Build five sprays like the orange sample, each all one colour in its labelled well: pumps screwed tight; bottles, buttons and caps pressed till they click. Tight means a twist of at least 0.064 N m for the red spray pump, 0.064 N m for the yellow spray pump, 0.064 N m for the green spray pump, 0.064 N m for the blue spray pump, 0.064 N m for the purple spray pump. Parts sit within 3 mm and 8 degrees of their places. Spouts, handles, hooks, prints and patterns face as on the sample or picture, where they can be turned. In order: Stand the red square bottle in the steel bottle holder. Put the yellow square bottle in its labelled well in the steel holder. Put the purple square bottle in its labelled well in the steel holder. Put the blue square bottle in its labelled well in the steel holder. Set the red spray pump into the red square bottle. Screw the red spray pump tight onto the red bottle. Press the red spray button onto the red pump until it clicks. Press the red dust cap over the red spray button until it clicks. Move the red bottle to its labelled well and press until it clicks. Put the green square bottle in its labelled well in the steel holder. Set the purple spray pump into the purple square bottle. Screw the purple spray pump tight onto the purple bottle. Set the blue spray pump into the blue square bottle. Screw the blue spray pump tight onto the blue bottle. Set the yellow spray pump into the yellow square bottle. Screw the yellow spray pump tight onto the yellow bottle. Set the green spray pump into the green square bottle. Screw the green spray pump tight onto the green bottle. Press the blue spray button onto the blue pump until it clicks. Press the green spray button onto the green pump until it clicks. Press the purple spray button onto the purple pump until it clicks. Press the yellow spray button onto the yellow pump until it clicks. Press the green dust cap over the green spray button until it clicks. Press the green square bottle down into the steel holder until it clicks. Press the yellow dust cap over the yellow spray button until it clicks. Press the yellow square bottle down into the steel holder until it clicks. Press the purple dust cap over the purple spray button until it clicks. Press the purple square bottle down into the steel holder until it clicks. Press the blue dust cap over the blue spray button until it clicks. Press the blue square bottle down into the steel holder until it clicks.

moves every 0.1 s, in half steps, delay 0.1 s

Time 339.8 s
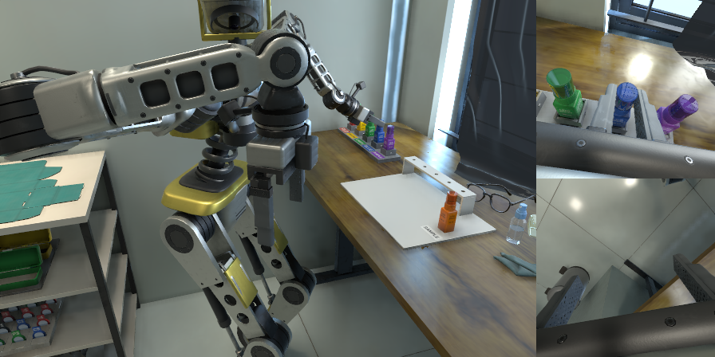C526 R502576367500600500539500592110e432533357 L600618592584551520523500403023e514533599

L500502500500500502522
hold
hold
L500500500
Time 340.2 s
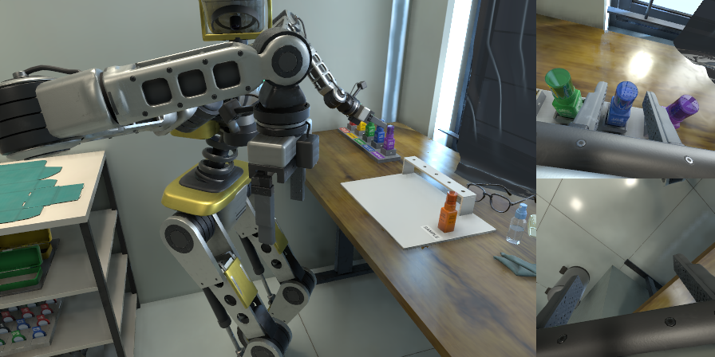C526 R502575367500600500539500592110e432533357 L600618592583552520523500403045e513532598

L500500500500500502500
L500506500498500514500
L500510502493500524500
L500510502493500532500
L498510502493500534500
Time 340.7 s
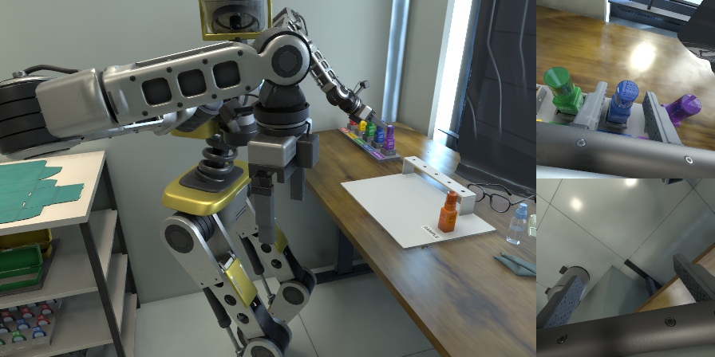C526 R502575367500600500539500592110e432533357 L600619592578560519523500403045e515530598

L498512498491500536500
L498512498491498536500e553456472
L500512498493500530500e557460468
L500508500493500524500e563458458
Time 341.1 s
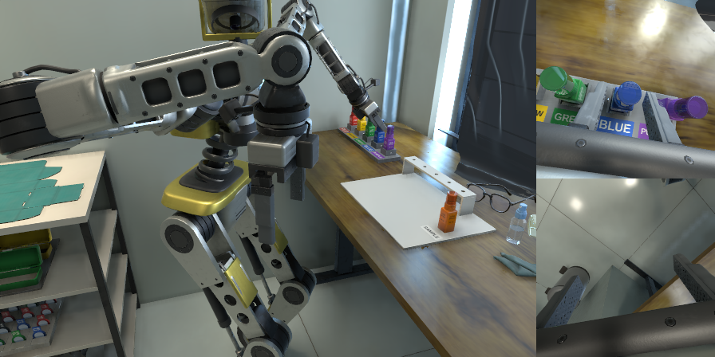C526 R502576367500600500539500592110e432533357 L600622593559580515523501403045e524520593

L498508502495500524500e574456446
L498506502495498522500
L498506500495498522500
L498508498495500522500
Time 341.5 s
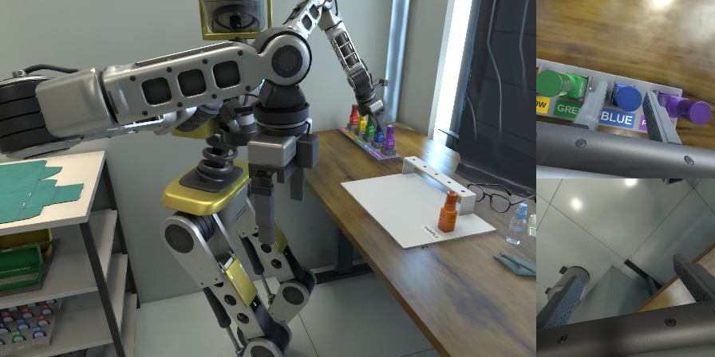C526 R502576367500600500539500592110e432533357 L600623593544589511523500403045e540511582

L500512498493500526500
L498514498491500530500e598522391
L496514496491502534500e577538410
L494514500493500538500e558548436
